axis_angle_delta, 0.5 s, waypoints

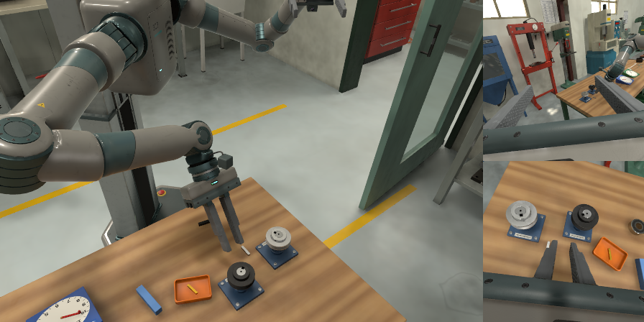R 443 -530 55, 42 -41 -81, -65 -75 4, 26. L 595 54 412, 14 -99 -7, -99 -14 -2, 128. Camera 542 -1025 716, -12 76 -64, 99 16 1

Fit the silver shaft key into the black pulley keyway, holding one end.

right position: 1.5 3.3 -1.0; rotation: -0.44 -0.87 -0.20 9.7
left position: 0.1 0.1 0.0; rotation: -0.79 -0.59 -0.18 0.1
